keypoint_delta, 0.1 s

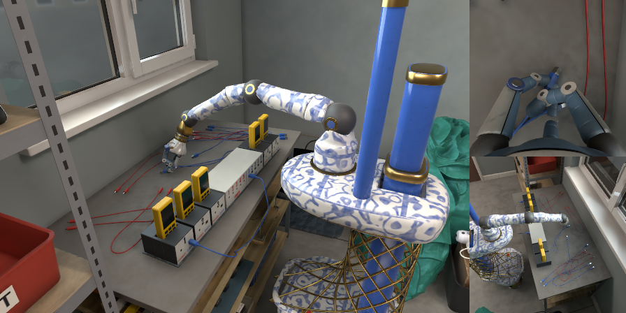R -326 726 1263, -45 86 -24, -59 -7 81, 12, tips 0 -5 142, -18 -11 96, -5 16 146. Base. Camera 1501, -2 47 88, 100 4 0

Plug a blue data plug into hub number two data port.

R500474500502501497497500504t500519486i500500500m509475489 B500500500
